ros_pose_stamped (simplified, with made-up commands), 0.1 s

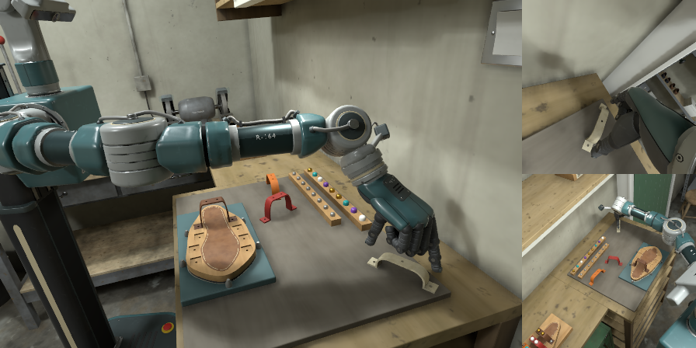R 775 -362 63, 1 0 -100, 70 -72 1, 65, tips 15 -8 124, 15 101 125, 6 43 74, -10 41 66, -22 39 60. Base. Camera 560 -780 415, -1 91 -41, 100 -2 -8
pose: {position: {x: 0.7754, y: -0.3621, z: 0.0626}, orientation: {x: 0.926, y: 0.376, z: 0.004, w: 0.004}}
gripper: {position: 0.0651}
thumb: {thumb_x: 0.0153, thumb_y: -0.0080, thumb_z: 0.1243}
index: {index_x: 0.0151, index_y: 0.1010, index_z: 0.1253}
middle: {middle_x: 0.0061, middle_y: 0.0432, middle_z: 0.0744}
ring: {ring_x: -0.0099, ring_y: 0.0406, ring_z: 0.0658}
little: {little_x: -0.0215, little_y: 0.0389, little_z: 0.0595}
base: {forward: 0.0000, left: 0.0000, turn_left: 0.000}

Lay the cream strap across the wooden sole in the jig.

pose: {position: {x: 0.7773, y: -0.3632, z: 0.0515}, orientation: {x: 0.926, y: 0.376, z: 0.004, w: 0.004}}
gripper: {position: 0.0649}
thumb: {thumb_x: 0.0154, thumb_y: -0.0080, thumb_z: 0.1245}
index: {index_x: 0.0152, index_y: 0.1006, index_z: 0.1253}
middle: {middle_x: 0.0061, middle_y: 0.0432, middle_z: 0.0745}
ring: {ring_x: -0.0099, ring_y: 0.0404, ring_z: 0.0651}
little: {little_x: -0.0213, little_y: 0.0389, little_z: 0.0596}
base: {forward: -0.0001, left: -0.0002, turn_left: 0.000}
